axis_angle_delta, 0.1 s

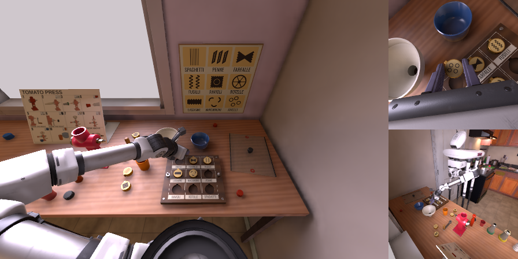R 673 54 80, 54 -33 -78, -53 -85 0, 37. Base. Head 0 43. Camera 253 0 609, 73 0 -68, 0 -100 0

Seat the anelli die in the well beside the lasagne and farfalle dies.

position: -2.0 1.8 -1.4; rotation: 0.00 0.00 -1.00 8.0; gripper: 2.7
base: 0.0 0.0 0.0
head: -0.2 -0.1
